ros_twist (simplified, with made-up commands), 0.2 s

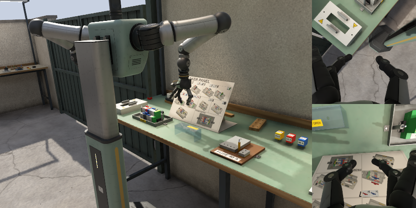R 370 -162 153, -2 0 -100, 7 100 0, 37, tips 0 -28 145, 23 103 129, 0 27 147, -23 101 131. L 130 464 227, 26 -38 -89, -85 -53 -2, 59, tips 0 39 145, 23 -103 129, 0 -37 147, -23 -103 129. Base. Camera -753 -1122 603, 65 70 -29, 72 -69 -6

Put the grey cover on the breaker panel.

right_twist: {linear: {x: -0.001, y: -0.005, z: 0.000}, angular: {x: 0.00, y: 0.00, z: 0.00}}
right_gripper: {position: 0.037}
right_thumb: {thumb_x: 0.000, thumb_y: 0.000, thumb_z: 0.000}
right_index: {index_x: 0.000, index_y: 0.000, index_z: 0.000}
right_middle: {middle_x: 0.000, middle_y: 0.000, middle_z: 0.000}
right_ring: {ring_x: 0.000, ring_y: 0.000, ring_z: 0.000}
left_twist: {linear: {x: 0.088, y: 0.079, z: -0.148}, angular: {x: 0.53, y: 0.16, z: 0.24}}
left_gripper: {position: 0.076}
left_thumb: {thumb_x: 0.000, thumb_y: 0.031, thumb_z: 0.000}
left_index: {index_x: 0.000, index_y: 0.000, index_z: 0.000}
left_middle: {middle_x: 0.000, middle_y: -0.032, middle_z: 0.000}
left_ring: {ring_x: 0.000, ring_y: 0.000, ring_z: 0.000}
cmd_vel: {linear: {x: 0.000, y: 0.000}, angular: {z: 0.00}}
